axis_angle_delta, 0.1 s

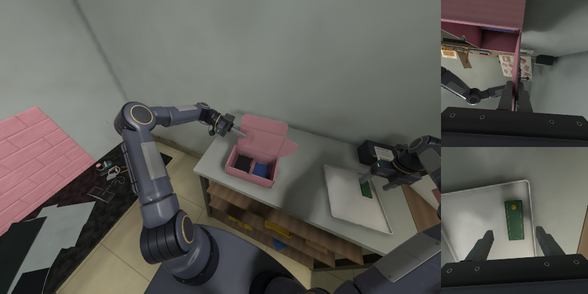R 586 -416 58, 1 0 -100, 5 -100 0, 75. L 533 151 154, 1 -96 -27, 100 2 -4, 7. Base. Camera 44 34 618, 60 29 -75, 43 -90 0

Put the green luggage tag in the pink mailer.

right position: 0.0 0.0 -1.1; gripper: 4.8
left position: 0.0 0.0 0.0; rotation: -0.91 0.38 0.18 0.2; gripper: 0.5
base: 0.0 0.0 0.0
